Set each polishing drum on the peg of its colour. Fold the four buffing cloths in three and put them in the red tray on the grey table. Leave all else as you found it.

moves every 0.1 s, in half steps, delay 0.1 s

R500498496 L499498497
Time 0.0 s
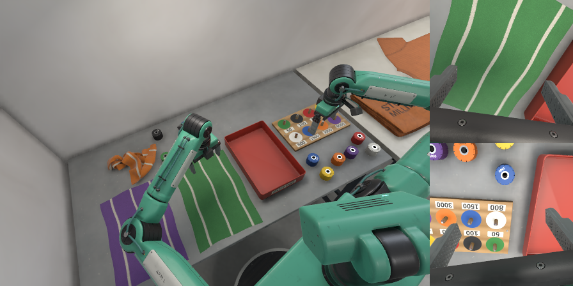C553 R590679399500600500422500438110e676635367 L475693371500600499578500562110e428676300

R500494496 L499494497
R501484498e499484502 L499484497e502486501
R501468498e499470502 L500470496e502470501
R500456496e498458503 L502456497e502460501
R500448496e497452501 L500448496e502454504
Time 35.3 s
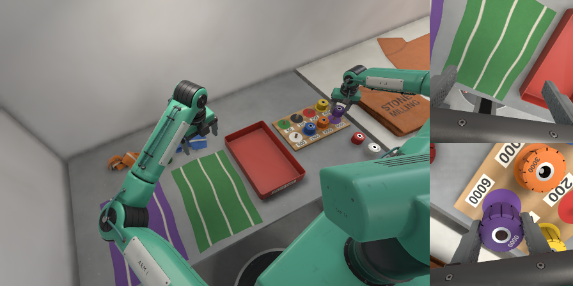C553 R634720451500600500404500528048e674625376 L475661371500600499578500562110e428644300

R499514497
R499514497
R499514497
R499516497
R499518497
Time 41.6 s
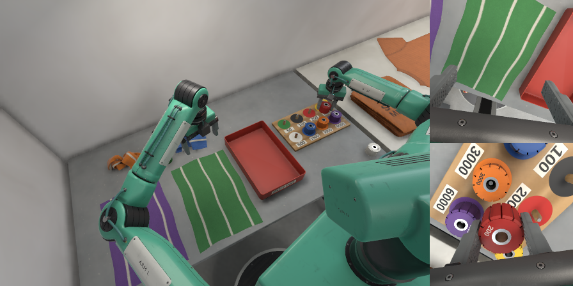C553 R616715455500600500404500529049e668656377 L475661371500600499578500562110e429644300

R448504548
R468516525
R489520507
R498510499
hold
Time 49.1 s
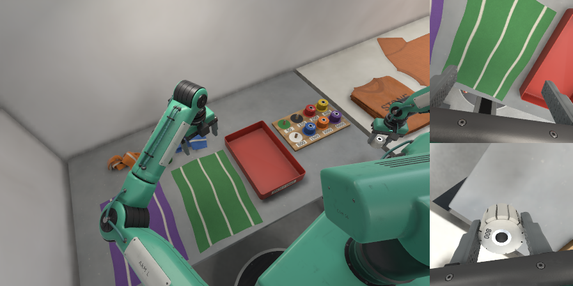C553 R658717402500600501404500528049e672581359 L475661370500600499578500562110e429644300

R422492525
R418496523
R418496523e484522537
R418496523e484524537
R418496523
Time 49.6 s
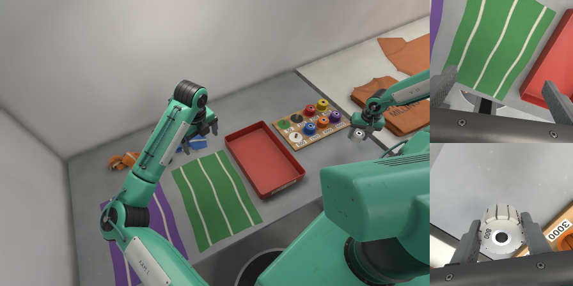C553 R637715409500600500404500528049e667583367 L475661371500600499578500562110e429644300

R418496523
R420496524
R420496524
R419496526e501566533
R419496526e501574533
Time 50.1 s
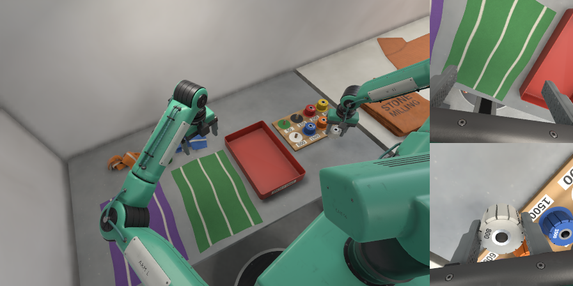C553 R614715415500600500404500528049e666594375 L475661371500600499578500562110e429644300

R420496524503502499500e499578532
R428494522e480554537
R433494522e448506548
R427494524e413468559
R420498524e401462559
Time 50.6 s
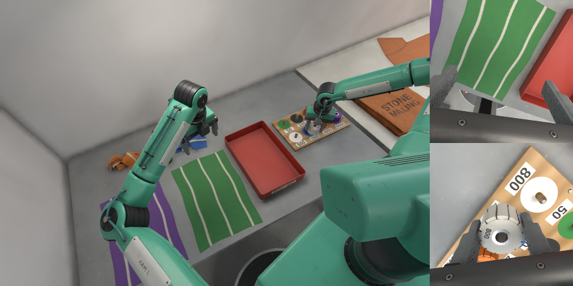C553 R594715422501600500404501529049e661607385 L475661371500600499578500562110e429644300

R439510516
R468522506
R490518501
hold
hold
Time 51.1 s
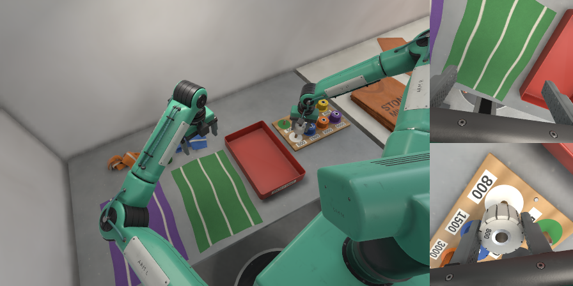C553 R581720426500600500404500528049e644602395 L475661371500600499578500562110e429644300

hold
R499496497
hold
R499498497
R497502498
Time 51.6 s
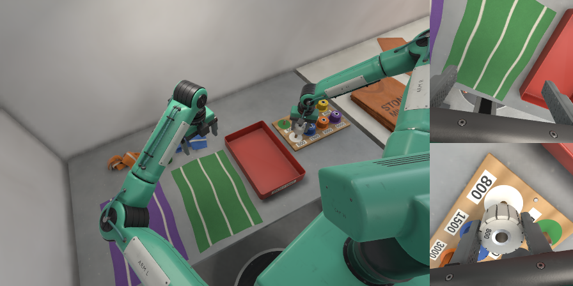C553 R581720426500600501404500528049e644602395 L475661371500600499578500562110e429644300

R494508499
R497512498
R499516497
R501518498
R501518498
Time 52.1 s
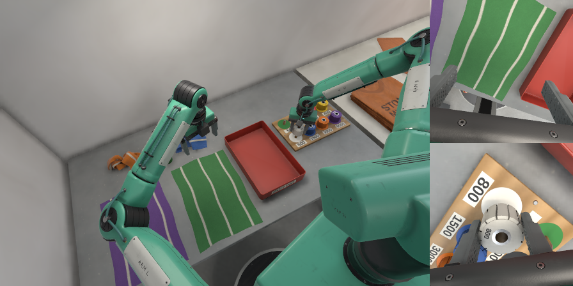C553 R580723426500600501404500528049e641603397 L475661371500600499578500562110e429644300

R502526497
R502536497
R502544497
R503528502
R505506503
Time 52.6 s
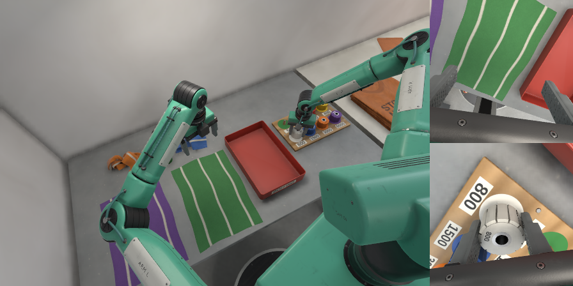C553 R579729426499600499404499528049e638606399 L475661371500600499578500562110e429644300

hold
hold
hold
R503498502501500498519
R503496502
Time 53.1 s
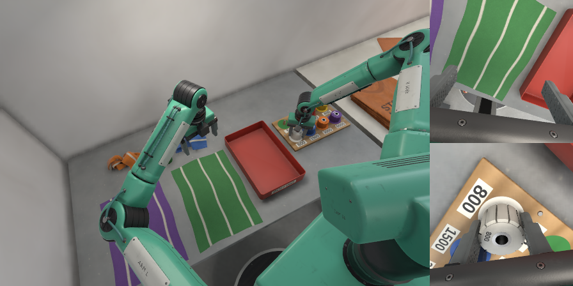C553 R579730425499600500404499528049e638606399 L475661371500600499578500562110e429644300

hold
R499492497
R499478495
R499462495
R500446496
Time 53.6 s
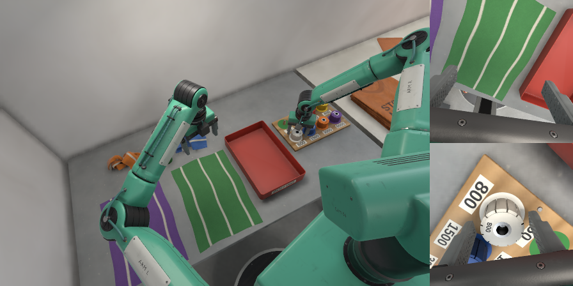C553 R580727426500600500404500528068e639605398 L475661371500600499578500562110e429644300

R500434496500500500503
R499428497
R499430497500500500503
R500444496
R499460497
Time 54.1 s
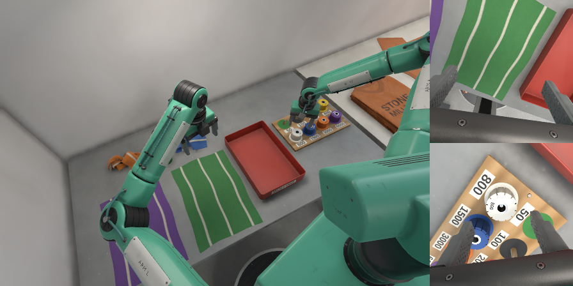C553 R580710426499600501404499528073e647599392 L475661371500600499578500562110e429644300

R499478497
hold
hold
hold
R498490496501498498500 L480506495500506500496e483484485
R496482495501496498500 L456514492500514500488e464468467
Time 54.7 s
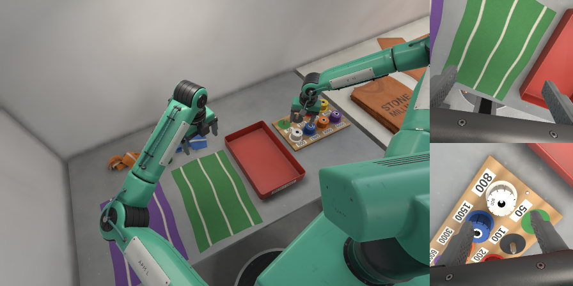C553 R580706426500600500404499528073e649598391 L475661371500600499578500562110e429644300

R494472494500492500500 L432522489500522500500e454456453
R494466494500490500500 L418528485500526500492e450448444
R495464497500490500500 L412530487503528499500e454452441
R496466495500490500500 L411530488503528499492e464476448
R494466494500490500500 L411532488500528500500
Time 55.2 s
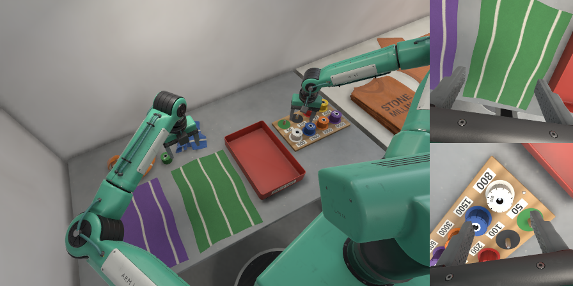C553 R578700425500600501402500521073e650596389 L457668368500600499589500545090e417633287

R494466494500488500500 L411534488500528500492
R493464496500488500500 L411532488500528500500
R493464496500490500500 L410532487500528500492
R494466494500490500500 L411532485502528501500
R494466494500490500500 L412532487502528501493
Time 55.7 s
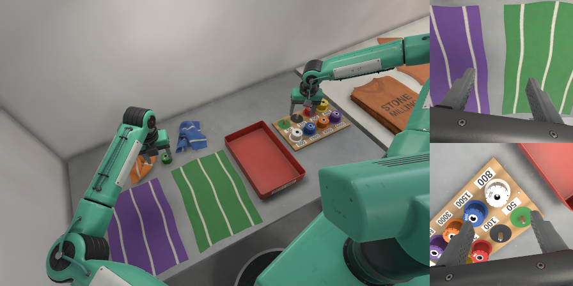C553 R577691425500600500401500511073e652593387 L433677366501600499598499520066e411635276

R496466495500490500500 L411530488501528503500e491502480
R496466495500490500500 L414530488501526503496
R496472495500492500500 L434522490500522500500
R498480496500494500500 L453516493500516500500
R499490497 L477506495
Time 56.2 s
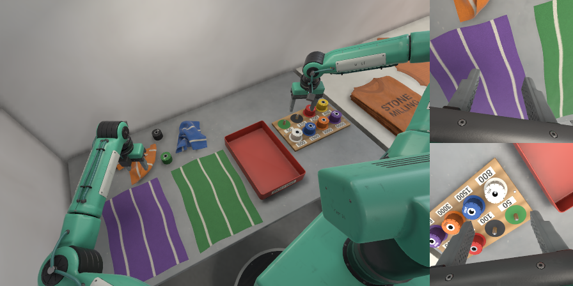C553 R575682424500600501400500502073e653592385 L410685363500600500600500495055e408637270

L493502496
hold
hold
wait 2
L500496496
hold
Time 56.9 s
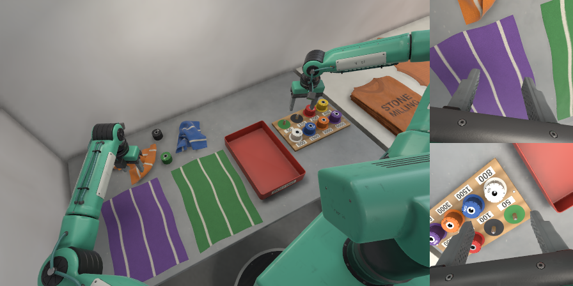C553 R575682424500600500400500501073e653592385 L407687363500600500600500492055e408638270

L500496496
hold
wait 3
R502496497
R505494499502502501500
R509494501501504503500
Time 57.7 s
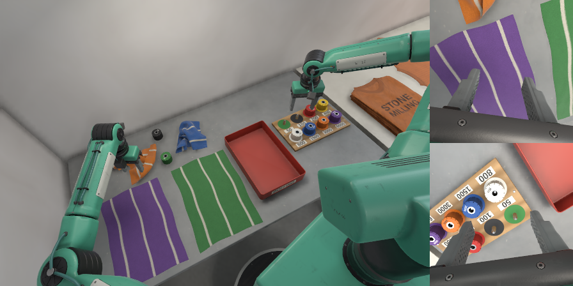C553 R575681424500600500400500501073e654592385 L407686363500600500600500492055e408637269

R513494501499506506500
R515492502498506508500
R517492503498506508500
R518492501498508508500
R518494501495510511500
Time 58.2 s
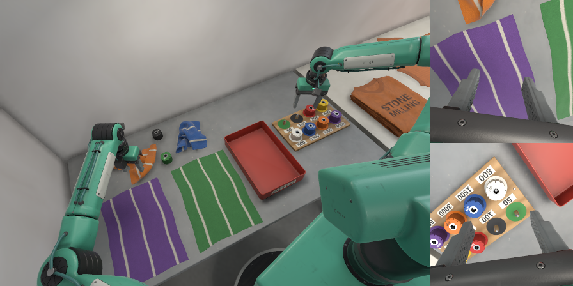C553 R579680426493600499400493507073e660597382 L407686363500600500600500492055e408637269

R516494500496508514500
R514498499495508516500
R509500496492508516500
R503502495492506516500
R495502492493504519500
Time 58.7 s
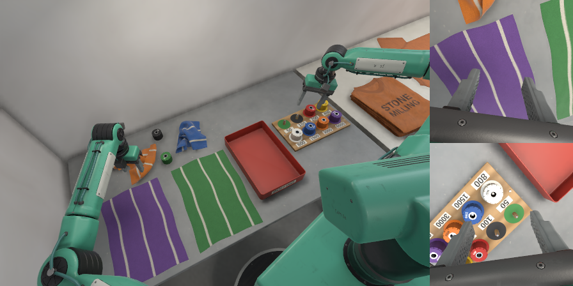C553 R583680426479598494403480515073e670611377 L407686363500600500600500492055e408638269

R486504489491504523500
R478506487489502522500e508578498 Le502500504
R467506485489498522500e498592503
R456508480487496525500
R442508479487494525500
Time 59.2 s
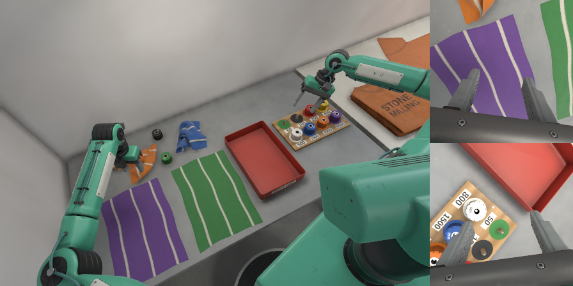C553 R576682425459590486410462519073e673631376 L407686363500600500600500492055e408637269

R431512479488494523500e460610520
R418512481488494521500e443602529
R406516478486494515500e427596535
R393520475485494510500e412588540
R384520472484494504500e399576544
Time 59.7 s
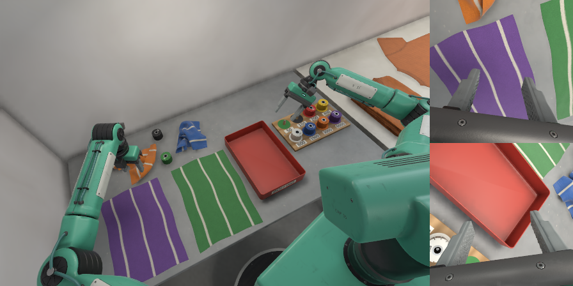C553 R555686420445579472416449521073e662658381 L407686363500600500600500492055e408637269

R375520466486494501500e389564545
R371516459488494497500e381550545
R368508452491492492500e375534544
R371502447497488489500e369516542
R376496446505484489500e371500539
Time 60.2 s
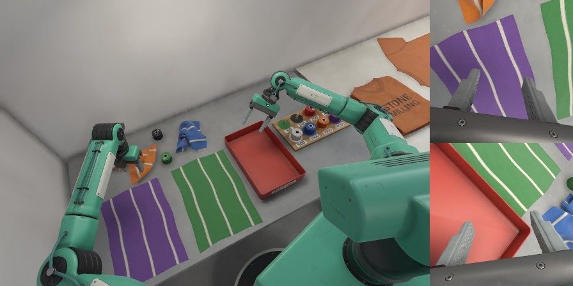C553 R520691410450576458413455521073e632673393 L407686363500600500600500492055e408637269

R388492446510482487500e373486535
R400488449514480488500e379474530 L502498497
R413488454520478486500e387464525
R423488461523476486500e394456520
R436486466524476487500e402450515
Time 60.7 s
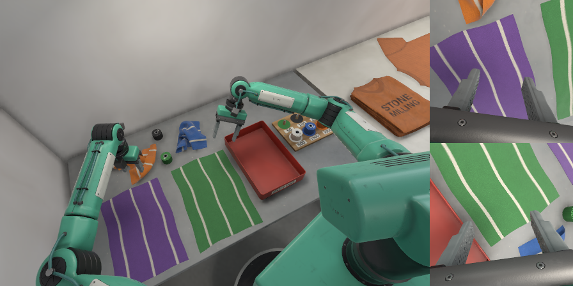C553 R492690397469586460406466499073e600668402 L407686362500600500600500492055e408637269

R446484474527476486500e412446510
R454486479527478486500e419444507
R461484483526480488500e428446503
R468482490526482488500e437448499
R474482493525484489500e444450496
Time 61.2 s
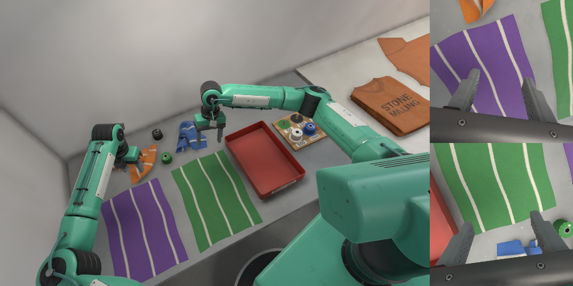C553 R478686391488597478406482472073e577654404 L407686362500600500600500492055e408637269

R479484496522486490500e449454495
R482484499520488491500e459460494
R487484499517490492500e465468493
R491486499515492495500e469476493
R493490500512494496500e480480495
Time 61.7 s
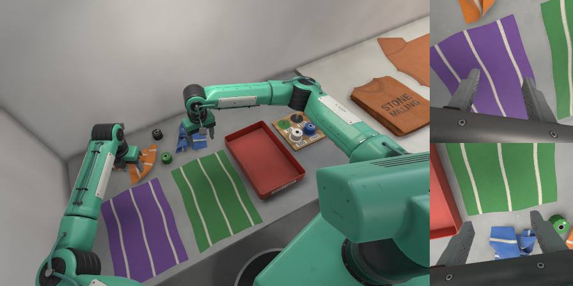C553 R473682390498600495409497459073e565642403 L407686362500600500600500492055e408637269

R497492501e481484496
R500494500503500499500
hold
hold
hold
hold
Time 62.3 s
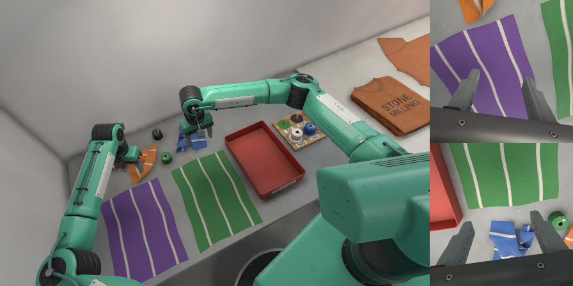C553 R471681391500600500410500457073e562638403 L407686362500600500600500492055e408637269

hold
R504500500
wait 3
B502499502
B508494509
B518486521
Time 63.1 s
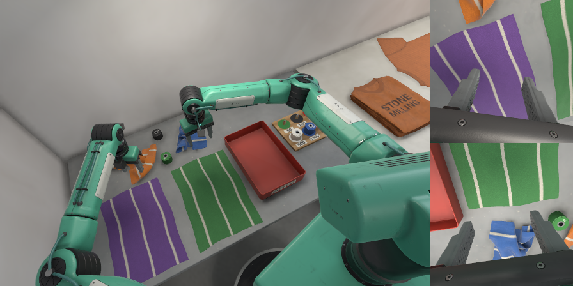C553 R471681391500600500410500457073e562638403 L407686362500600500600500493055e408637269

B529479533
B538474542
B544470549
R501498498 B547467553
B547467553
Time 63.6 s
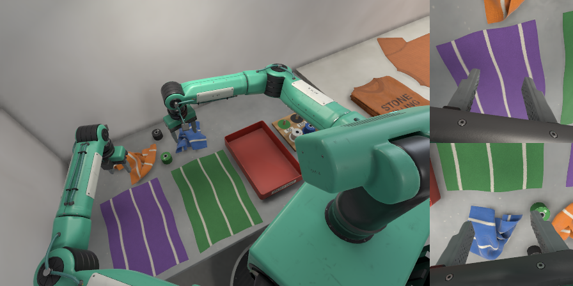C553 R453682399500600500416500446073e542638422 L393687362500600500600500505055e406637270

B545469551
B540472546
B532477537
B523484526
B512491513
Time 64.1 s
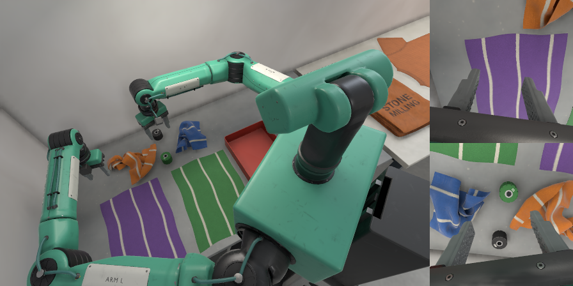C553 R427682405500600500427500432073e510638444 L374687358500600500597500523055e403637269

hold
hold
hold
hold
hold
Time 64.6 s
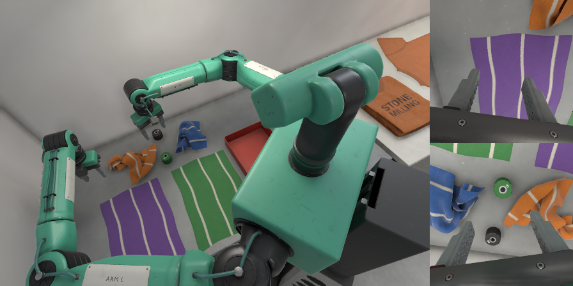C553 R424681404500600500429500430073e506638446 L372686356500600500597500525055e403637269

hold
hold
hold
hold
R503502499500502500500
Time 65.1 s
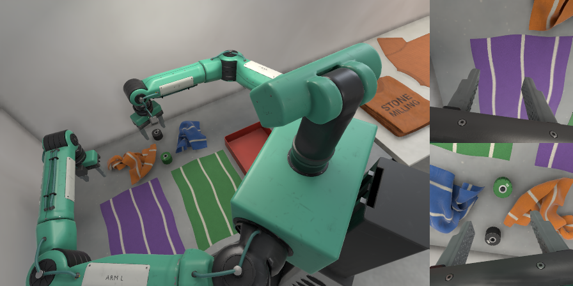C553 R424681405500600500428500430073e506638446 L372686357500600500597500525055e403637269

R502516501500508500500
R500532500500516500500
R500550500500526500500
R501562498500534500497
R501568498499536502500
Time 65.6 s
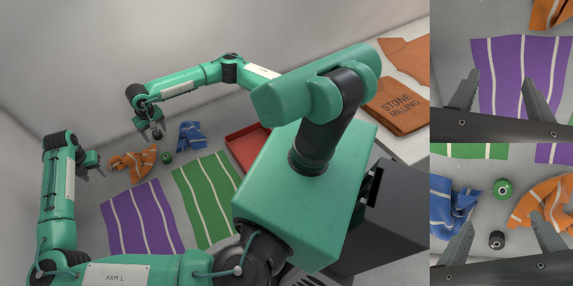C553 R423688405500600500421500439073e506642446 L372686357500600500597500525055e403637269

R500570500501536503500
R500568500500538500500
R500568500500538500500
R500570500499536502500
R500566500499534502500
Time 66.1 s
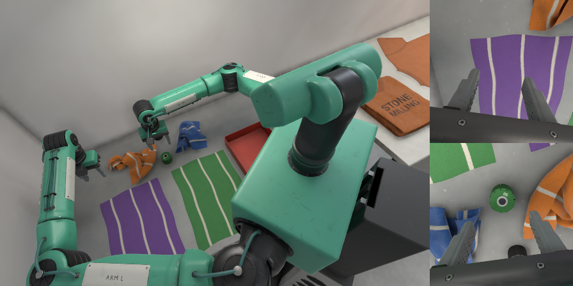C553 R423708405500600500404500470070e506652444 L372686357500600500597500525055e403637269

R500550500502528501500
R501534498502520501500
R503516499
hold
hold
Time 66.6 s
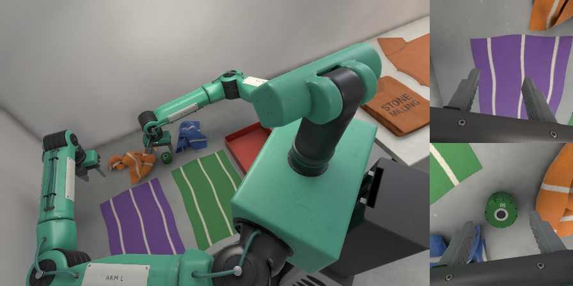C553 R422720405500600500400500492070e507658442 L372686357500600500597500525055e403637269

hold
hold
R502508501
R502520501
R502530501
R502536501
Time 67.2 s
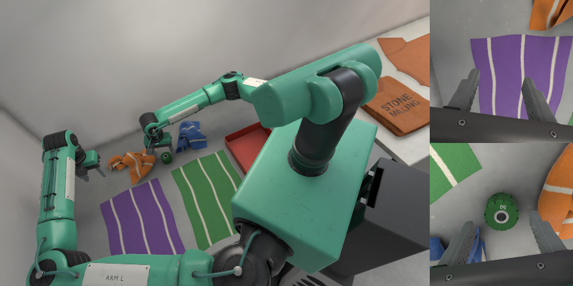C553 R422723405500600500400500492070e507659442 L372686357500600500597500525055e403637269

R502540501
R502538501
R503530499
R503520499
R503510499
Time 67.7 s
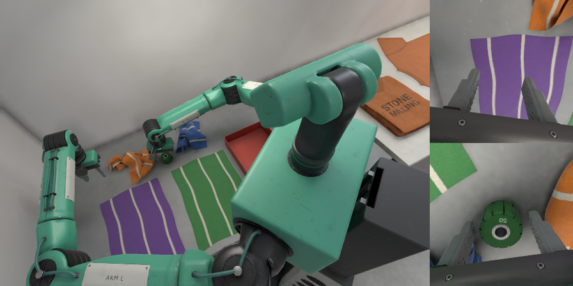C553 R422733406500600500400500492070e507664440 L372686357500600500597500525055e403637269

hold
hold
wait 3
R502496501
hold
hold
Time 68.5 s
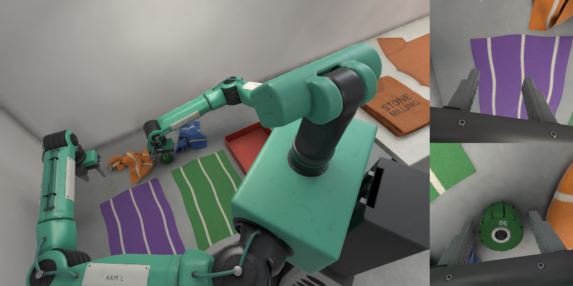C553 R422734406500600500400500492070e507664440 L372686357500600500597500525055e403637269

hold
R503498499500500500463
hold
hold
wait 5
R503476499
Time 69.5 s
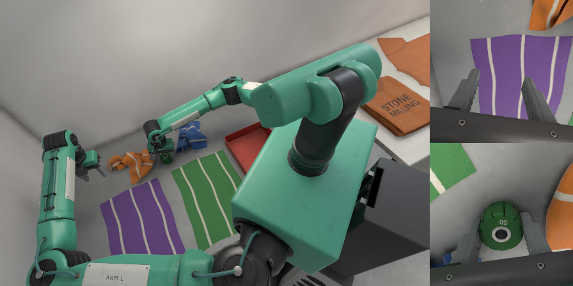C553 R422734406500600500400500492048e507664440 L372686357500600500597500525055e403637269

R503452499
R502428501
R506414501
R520412505500502500500
R540426510
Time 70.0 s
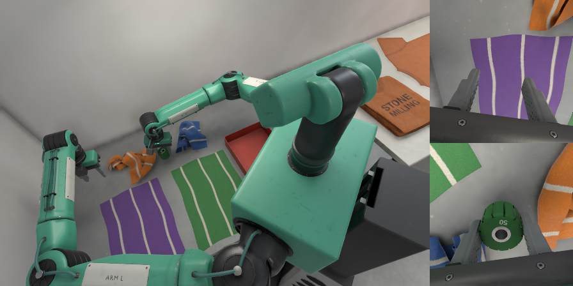C553 R423720406500600500400500492048e507658443 L372686357500600500597500525055e403637269

R564456518498504499500
R582482524e564508541
R591498527500504500500e573512542
R593500528500506500500
R592500526499506497500
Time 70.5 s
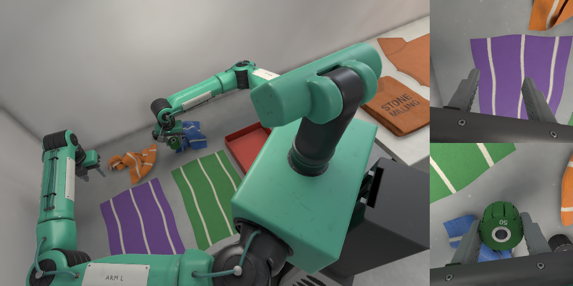C553 R440710411499600500400499495048e522655454 L372686357500600500597500525055e403637269

R590500524499506497500
R590500524
R592500526500504500500
R592500526500506500500
R590500524498506499500
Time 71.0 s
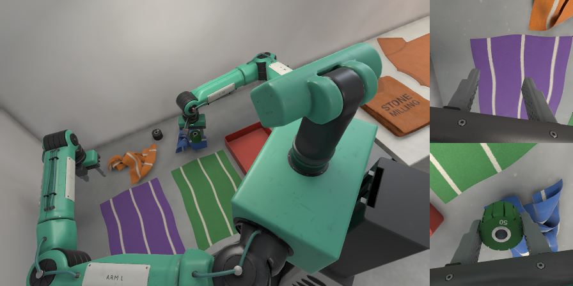C553 R464710418499600500400499500048e545654463 L372686357500600500597500525055e403637269

R590500524498504499500
R590500524501504498500
R590498524501506498500
R590498522498506499500
R589498523500504500500
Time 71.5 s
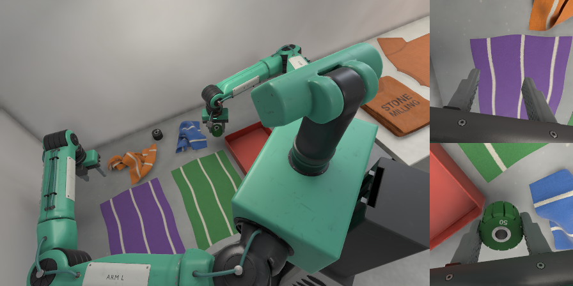C553 R488710425500600500400500505048e570651468 L372686357500600500597500525055e403637269

R590498524500504500500
R590498524500506500500
R590498524
R589500523499504497500
R589498523499506497500
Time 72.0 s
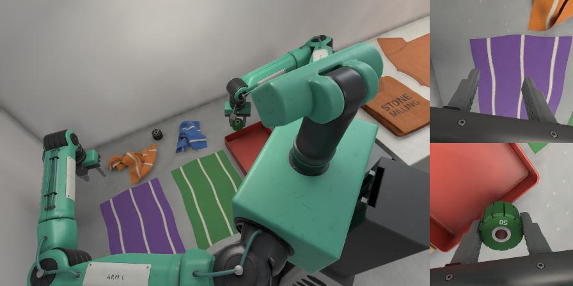C553 R513710432499600500400499509048e598642465 L372686357500600500597500525055e403637269

R589498523500506500500
R589498523500504500500
R590498522500504500500
R590498522500506500500
R591498523e576446441
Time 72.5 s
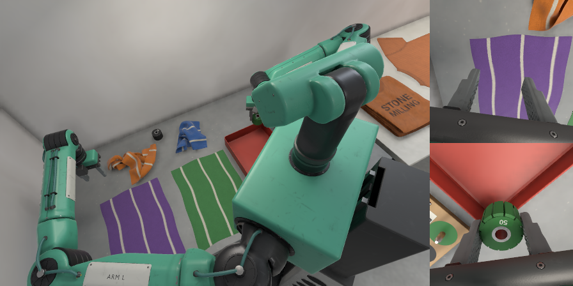C553 R537710439500600500401500513048e624627454 L372686357500600500597500525055e403637269

R589498523501504498500
R589498523501506498500
R587502522500506500500
R579516520500504500500
R565534516500504500500
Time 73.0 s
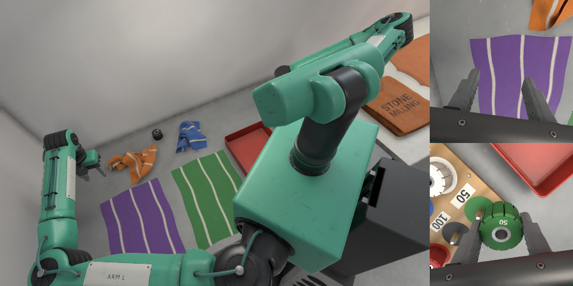C553 R561711446500600500402500518048e642612437 L372686357500600500597500525055e403637270

R539540509
R513536501
R501522498
hold
hold
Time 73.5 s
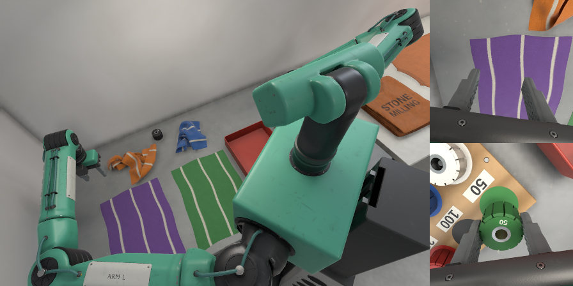C553 R570720449500600500402500520048e643609435 L372686357500600500597500525055e403637270

hold
hold
R499498497
R498498496
hold
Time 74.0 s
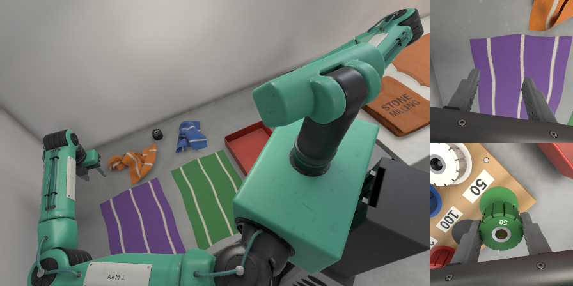C553 R570720449500600500402500520048e643609436 L372686357500600500597500525055e403637270

hold
hold
R504498493
R506500490e505508496
R505502491e500508500
R502506497
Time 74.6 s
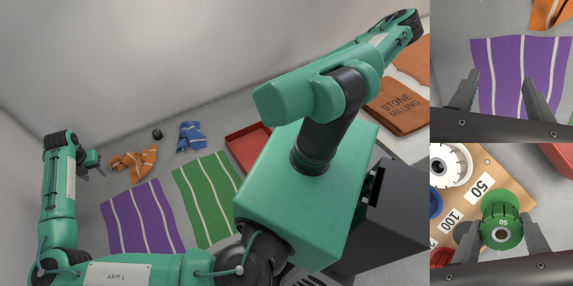C553 R570720448500600500402500520048e643610435 L372686357500600500597500525055e403637270

R501512498
R501514498
R500514496
R500514496
R499516497
